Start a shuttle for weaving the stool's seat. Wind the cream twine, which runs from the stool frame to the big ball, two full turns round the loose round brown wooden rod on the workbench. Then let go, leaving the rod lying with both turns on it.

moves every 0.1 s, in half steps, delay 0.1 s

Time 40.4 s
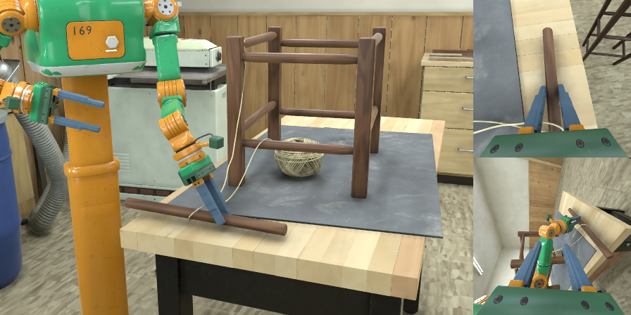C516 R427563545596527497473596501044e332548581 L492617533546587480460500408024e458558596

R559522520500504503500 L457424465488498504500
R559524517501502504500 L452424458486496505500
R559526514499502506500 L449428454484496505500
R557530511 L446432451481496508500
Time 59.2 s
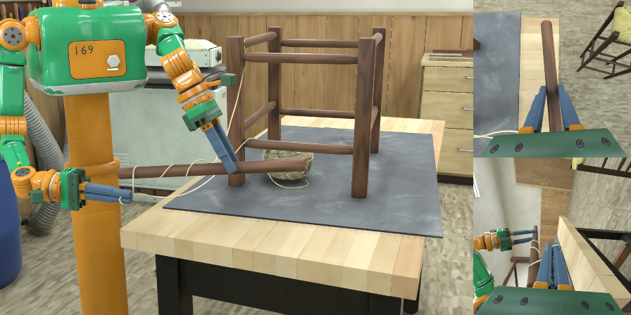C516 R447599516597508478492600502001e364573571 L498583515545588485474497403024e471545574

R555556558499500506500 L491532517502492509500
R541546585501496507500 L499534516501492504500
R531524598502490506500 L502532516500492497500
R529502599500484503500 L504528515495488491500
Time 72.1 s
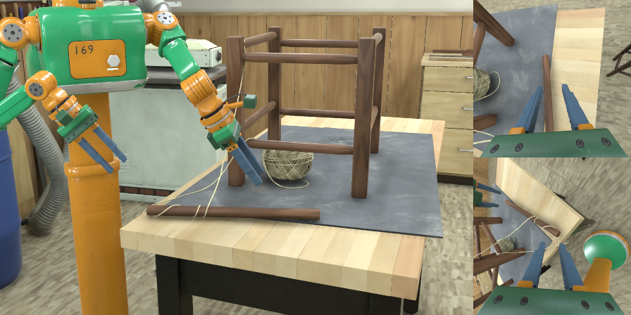C516 R431591547560580509421561489028e352566557 L512593536554584509490517402040e477551581

R498500497499502498500
L501498502
R500500503
hold
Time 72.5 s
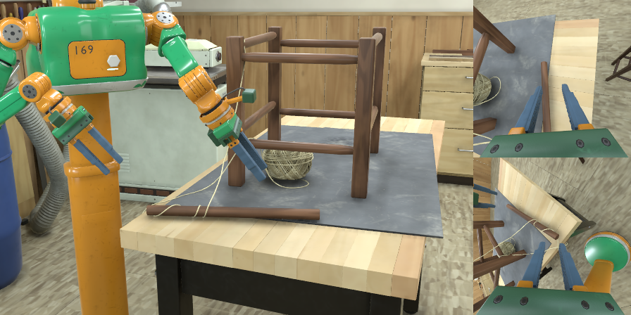C516 R430591546561579508422562490028e350565557 L514590533557582509490517402040e476549579

hold
hold
hold
hold
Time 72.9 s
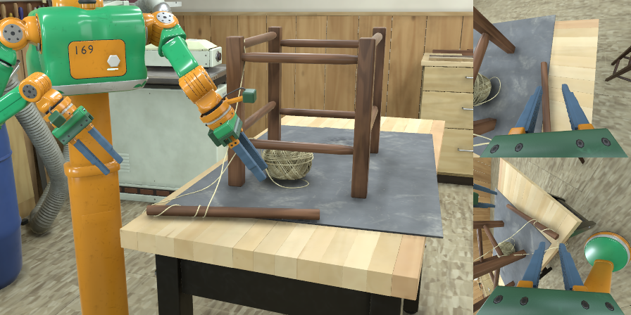C516 R430591546561579507422562490028e350565557 L514590533557582508490517402040e476549579

hold
hold
hold
hold
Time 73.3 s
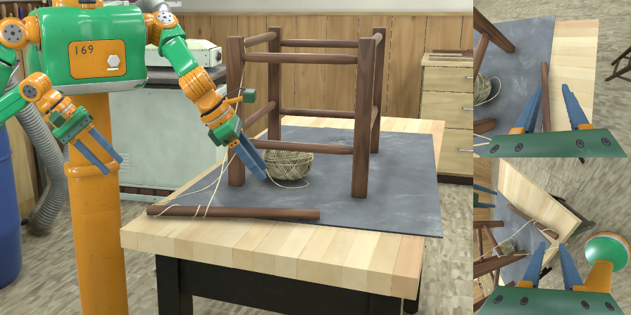C516 R430591546561579507422562490028e350565557 L514590533557582508490517402040e476549579

done
